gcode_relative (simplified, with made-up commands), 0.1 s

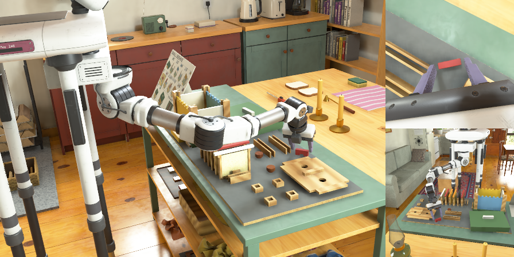R 911 -29 50, 30 35 -89, 76 -65 0, 60. Base. Camera 236 -1453 807, 16 91 -39, 98 -21 -7

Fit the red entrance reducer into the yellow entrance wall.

G91 G1 X0.0 Y-0.1 Z-3.6
